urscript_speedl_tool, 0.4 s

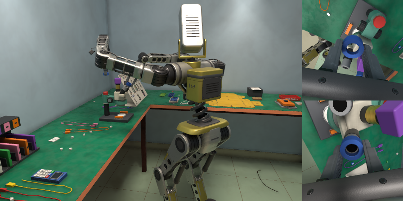R -157 291 1532, -51 86 9, -84 -52 17, 34. L -297 199 1456, 0 100 0, -4 0 100, 35. Base. Camera 540, 0 26 97, 100 1 0

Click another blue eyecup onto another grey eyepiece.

speedl(in_tool([-0.002, -0.001, 0.013, 0.00, 0.00, 0.00]), a=5) # right
rq_move(255) # right
speedl(in_tool([0.000, 0.000, 0.000, 0.00, 0.00, 0.00]), a=5) # left
rq_move(255) # left
set_base([0.000, 0.000, 0.000])
